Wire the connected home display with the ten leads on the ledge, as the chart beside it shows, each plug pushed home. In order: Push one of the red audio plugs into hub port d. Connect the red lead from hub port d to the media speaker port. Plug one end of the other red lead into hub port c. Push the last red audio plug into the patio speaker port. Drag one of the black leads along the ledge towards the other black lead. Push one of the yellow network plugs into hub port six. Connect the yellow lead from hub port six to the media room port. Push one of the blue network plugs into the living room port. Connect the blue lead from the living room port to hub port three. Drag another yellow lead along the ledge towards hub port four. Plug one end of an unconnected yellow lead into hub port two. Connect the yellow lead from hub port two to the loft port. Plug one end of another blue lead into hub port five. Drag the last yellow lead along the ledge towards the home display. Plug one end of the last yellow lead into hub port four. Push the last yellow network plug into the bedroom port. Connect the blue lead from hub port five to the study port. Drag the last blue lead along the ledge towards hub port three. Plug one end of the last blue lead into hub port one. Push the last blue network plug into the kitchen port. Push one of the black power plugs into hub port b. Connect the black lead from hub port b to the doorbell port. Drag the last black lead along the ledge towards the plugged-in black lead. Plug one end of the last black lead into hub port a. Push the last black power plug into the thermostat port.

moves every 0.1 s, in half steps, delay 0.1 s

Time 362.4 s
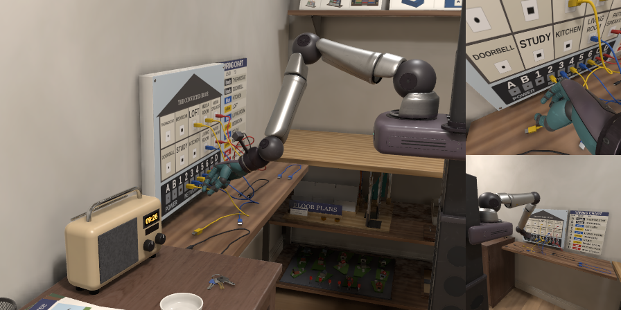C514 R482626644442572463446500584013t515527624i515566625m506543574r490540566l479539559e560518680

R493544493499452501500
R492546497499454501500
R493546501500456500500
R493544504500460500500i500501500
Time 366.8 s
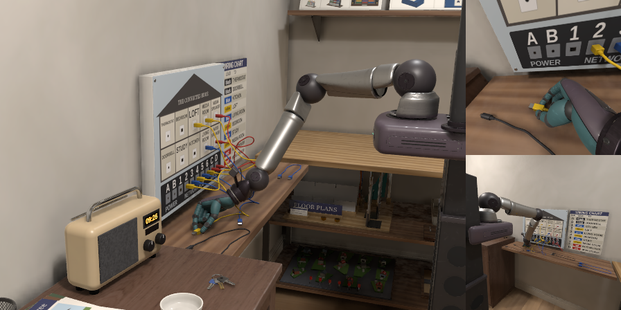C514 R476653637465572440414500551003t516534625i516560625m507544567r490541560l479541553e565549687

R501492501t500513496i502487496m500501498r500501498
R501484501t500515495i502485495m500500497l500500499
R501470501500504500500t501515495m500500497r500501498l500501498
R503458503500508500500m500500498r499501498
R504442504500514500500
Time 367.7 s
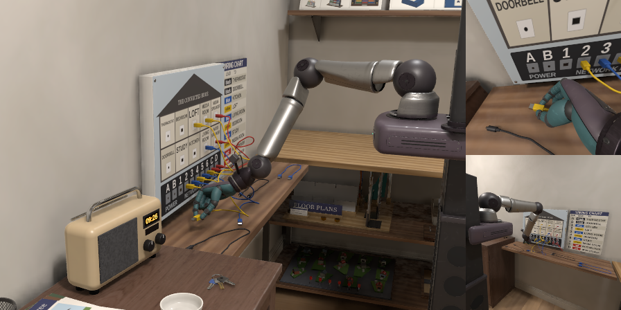C514 R476639639457572445421500562002t515535624i516560625m507544564r490542557l478542551e561531684

R506418519500546500500t503522491i504478491e485414462
R507420523500546500500t503525490i505475489e491422465
R510420523500548500500t503527488i505473487e495428467
R508420525500548500500t504530486i506470485e495428461
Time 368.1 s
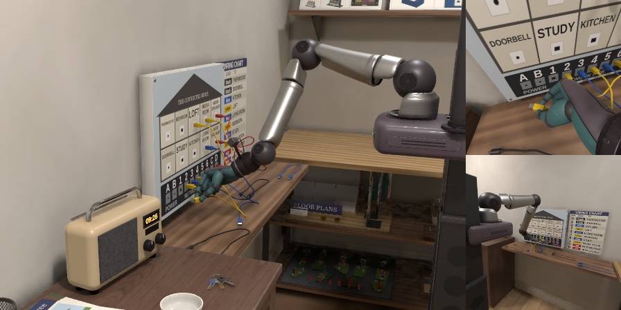C514 R476626642444572458440500580002t515536624i516559625m507545563r490543556l478542551e559517678

R510420523500548500500e498432462
R510420523500548500500e501438465
R510420523500548500500
R508420525501548499500
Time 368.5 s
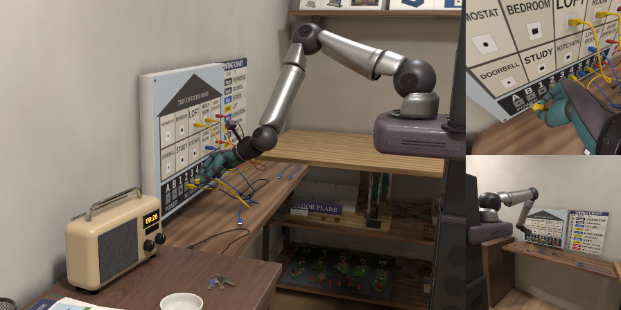C514 R477612647435571475464500593001t515536624i516559625m507545563r490543556l478542551e559506672

R507420523501548499500
R507420523503548500500
R507420523501548501500
R506420522503548500500
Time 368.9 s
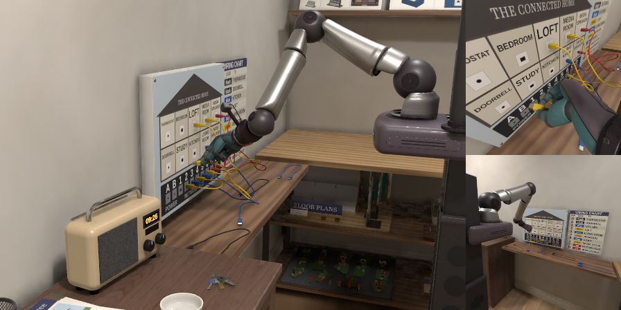C514 R479599652431572494491499600001t515536624i516559625m507545563r490543556l478542551e560497667

R504420523503548500500
R499426523504544499500
R490434522504540499500
R477444523503534500500
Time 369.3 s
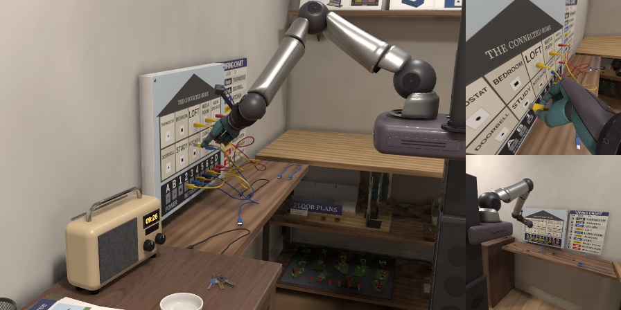C514 R479587657432572514517497598001t515536624i516559625m507545563r490543556l478542551e561493662

R467456524503526500500t504526489i505473488l500500499
R465472521503516500500t503518493i503481492m500500499r500500499e486518494
R468484518t502513496i502486495
R480492510500504500500
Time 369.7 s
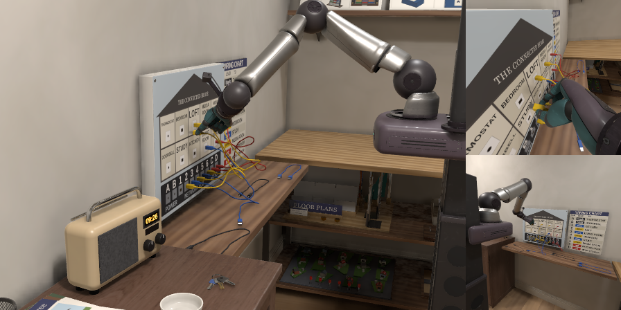C514 R474580661435572525531495595002t516536624i516560625m507545562r490543556l478542551e559494660

hold
Rm500500501
R503498503501500501500
hold
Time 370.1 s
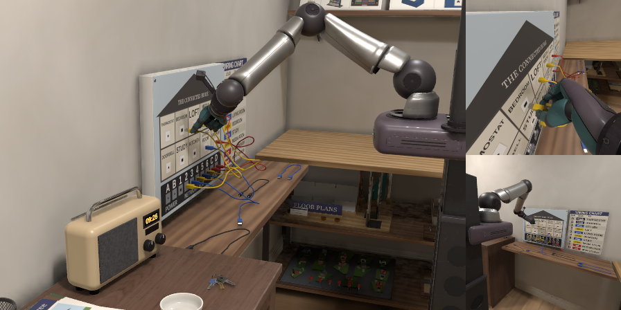C514 R471579662435572526532495594003t516535624i516560625m507545563r490543556l478542550e558495660

hold
R503498500
hold
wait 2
R501498501499500499500
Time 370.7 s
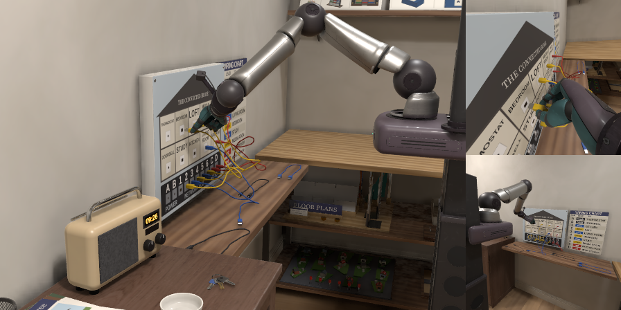C514 R471579662435571526532495594003t516535624i516560625m507545563r490543556l478542550e558495660

R494498505496504493500t502513496i502487496
R487498506495506488500t502512496i502488496
R485498508495504488500t502511497i502489497
R488498505t501510497
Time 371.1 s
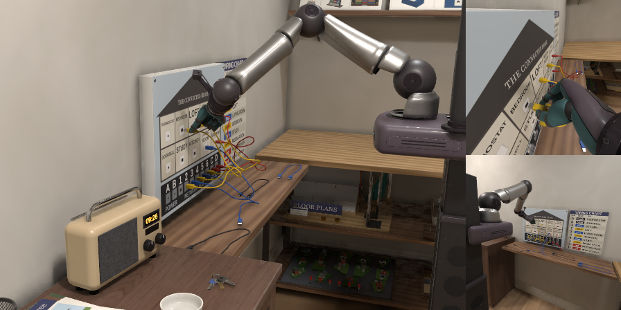C514 R470580662439575526534495594003t516535624i516560626m507545563r490543556l478542550e557497660

R493498507i502490497
R494498505
R494498505t501509497
R493500504i501490497
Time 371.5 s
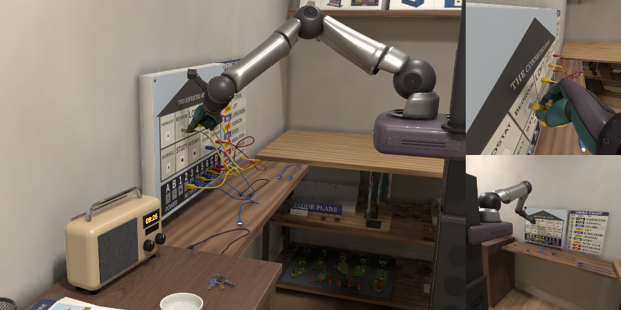C514 R468579663440576525534495594003t516535624i516560626m507545563r490543556l478542550e557497660

hold
Rt501511497i501488496
Rt502512496i502487495
Rt502514496i502485495
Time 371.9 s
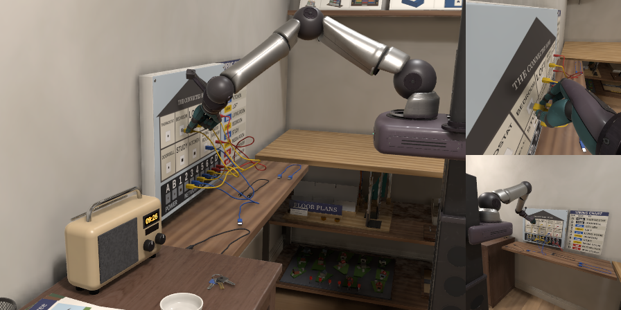C514 R468580663441576525534495594003t516535624i516560626m507545563r490543556l478542550e557498660

Rt503516495i503483494
Rt502518494i503482493
Rt503518493i504481492
R497498503
R494498502t503518494
R493498504t502517494
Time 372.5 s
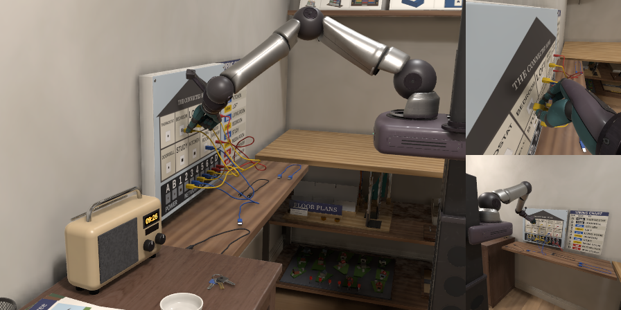C514 R468580663441576525534495594002t516536624i518560626m507545563r490543556l478542550e556498660

hold
R494498502
hold
hold
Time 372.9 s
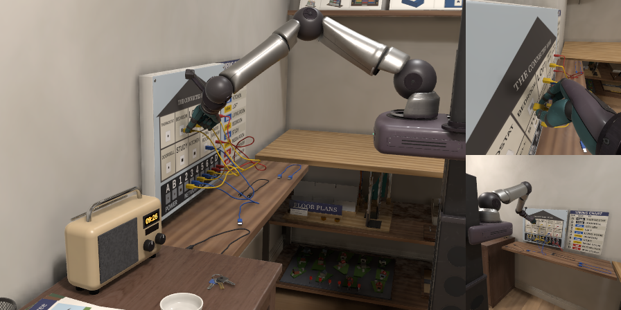C514 R467580664441576525534495594002t516536624i518560626m507545563r490543556l478542550e556498660

R493498501501500501500t505525490i503472487l500500501
R489498499501502501500t505528488i503469485
R486498499t505528487i504469485
R486498499t506529487i506470485
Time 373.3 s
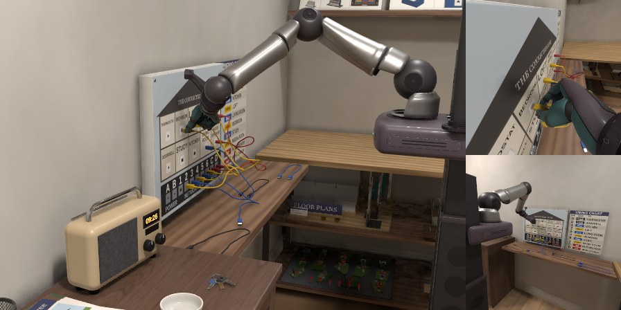C514 R466580663441576526535495593001t515537624i516560625m507545563r490543556l478542551e555499659

R484498501499502501500t506528487l501500500
R482498500
R479498500500502503500
R479498500501502501500
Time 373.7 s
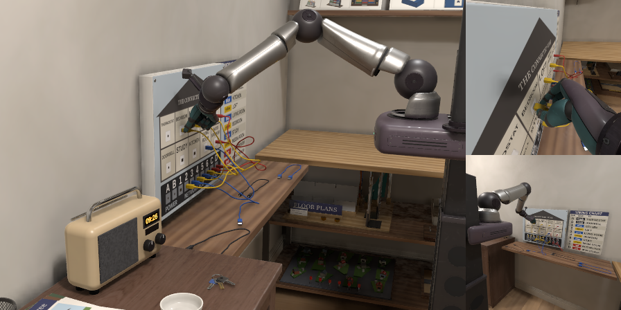C514 R465579663441576527537495593001t515537624i515561625m507545563r490543556l478542551e555500658

R483498499
Rt507526488
Rt504527487
hold
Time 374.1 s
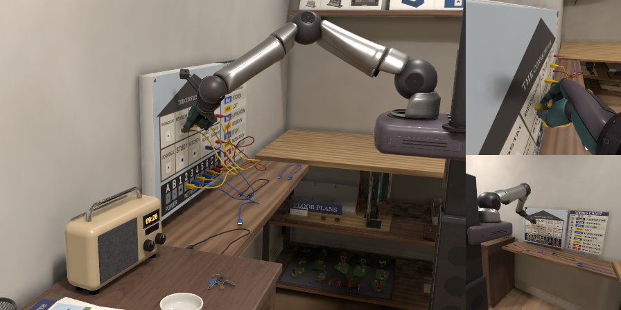C514 R464579663442576528538495592000t514538623i515562626m507545563r490543556l478542551e554501657

hold
hold
hold
R499498499
R504498499t505520492i504475490
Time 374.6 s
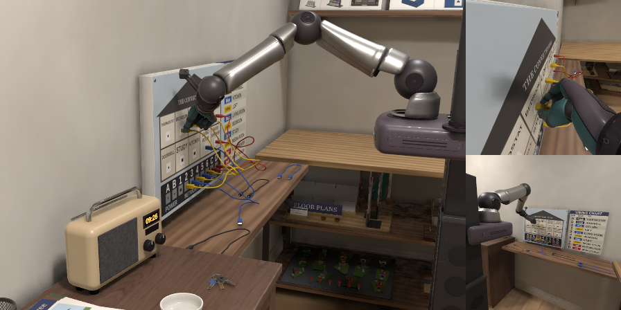C514 R464579663442576528538495592000t512539623i515562626m507545563r490543556l478542551e554501657

R506498498t501507498i501491498
Rt499499500i497501500
Rt498497500i490505500
Rt500495499i496505499
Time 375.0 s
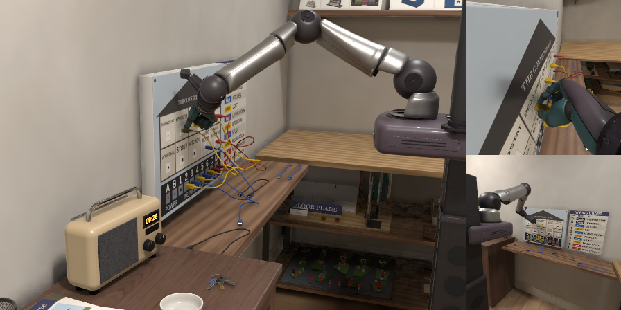C514 R464579663441576528538495592002t511538623i518564626m507545563r490543556l478542551e554500658

Rt502491501i498504499m500499505r500498504l501498502
Ri498503499m500498507r500499504l500499503
Rt502495502i499500500m500498507r500498507l501498506
Rt502498501i500498500l500499504
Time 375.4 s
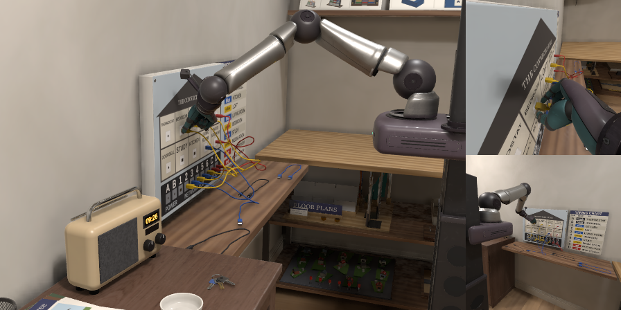C514 R464579663441576528537495593012t513529624i514569625m507544568r490541559l478541553e554500658

Rt501499500m499499503r500500504
Rt501499500m499500502r500500502l500500502
Rm500500502r500500502
Ri500499500m500501502r500500502
Rr500500502l501500501
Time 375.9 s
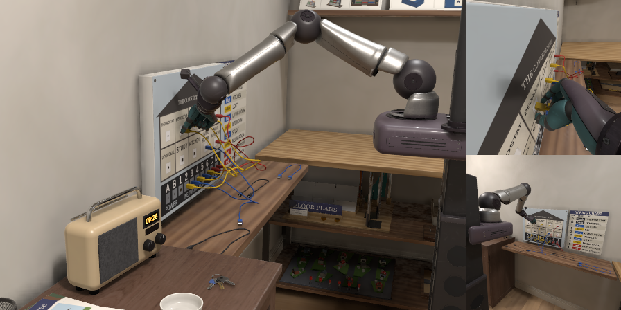C514 R464579663441576528537495593013t515527624i515567626m506543573r490541566l479539559e554500658

hold
R506496500m500501501l500500501
R513488497
R527478492499498501500m500500501
R542470487497494500500
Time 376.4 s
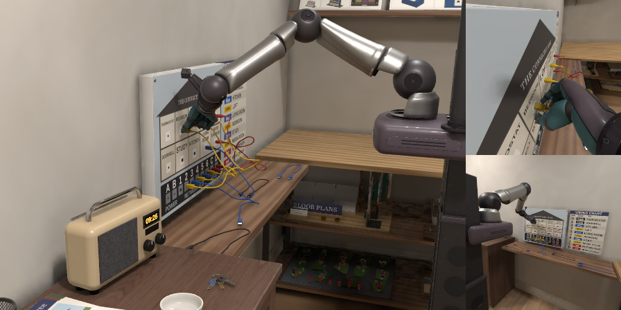C514 R466578662441576528537495593013t515527624i515567626m506544574r490541566l478539559e555499658

R561468481497490500500
R578472473496482498500
R597482465496474498500
R613496461495466497500
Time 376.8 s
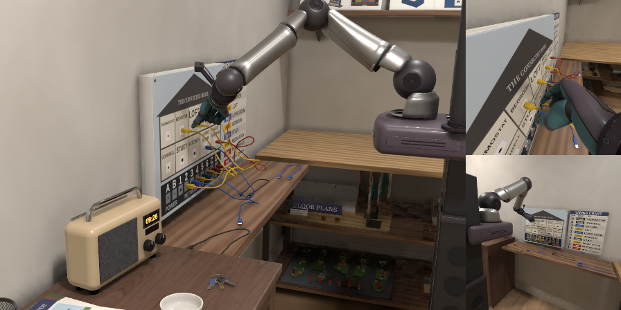C514 R477573657439576521528497596013t515527624i515567626m506543574r490541566l478539559e563488661

R620514460496460496500e566440532
R621532462496456496500e559454533
R617550466496454496500e546472531
R609566470497454497500e531488532
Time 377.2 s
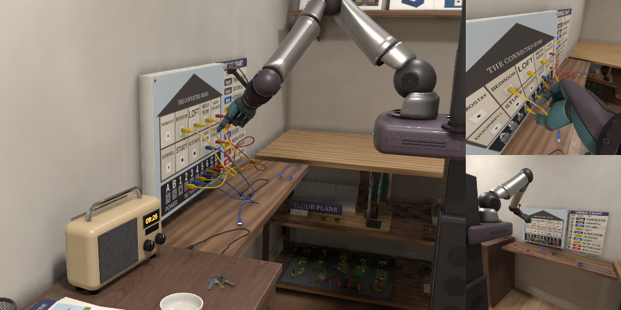C514 R496578650437578504505499600013t515527624i515567626m506543574r490541566l478539559e573479666

R600580478497454497500
R592590483499452499500
R580596488497452500500
R571600493497452500500
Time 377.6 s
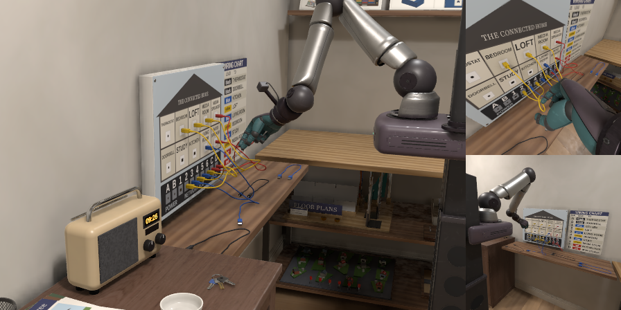C514 R512592645440578486477499597013t515527624i515567626m506543574r490541566l478539559e574483672

R558602499499454501500e483582566
R547602504497452503500
R535598509497452503500
R525594516498452504500
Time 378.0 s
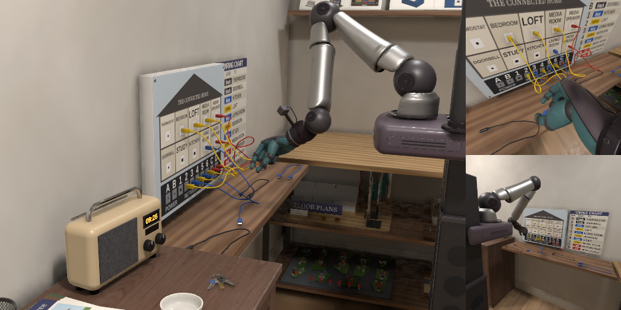C514 R520609645445578469452500588013t515527624i515567626m506543574r490541566l478539559e572497683

R513588521498452504500
R504584526498452504500
R495576531496452504500
R488570535496452504500
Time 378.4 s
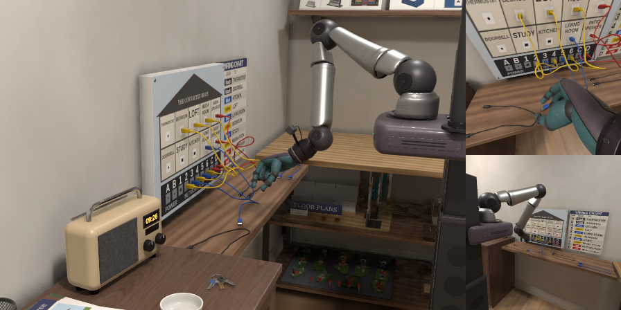C514 R522624648454576454430500571013t515527624i515567626m506543574r490541566l478539559e576510693

R481562539496452504500
R476554543497452503500
R470544545497454503500
R467534548498456504500e558556547
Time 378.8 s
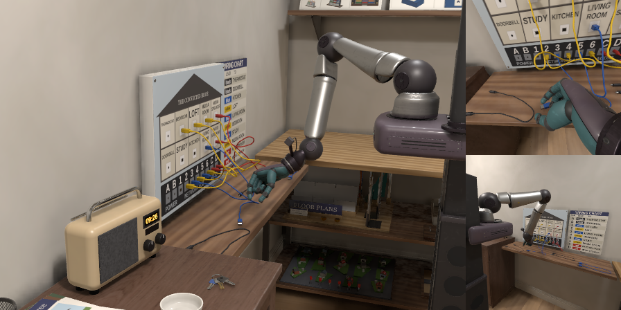C514 R519634653467574441413501549013t515527624i515567626m506543574r490541566l478539559e585519703

R464528550500458503500e538548531
R463524552500458503500e504530507
R460522549500458500500t500499500e461518481
R465520542500460500500
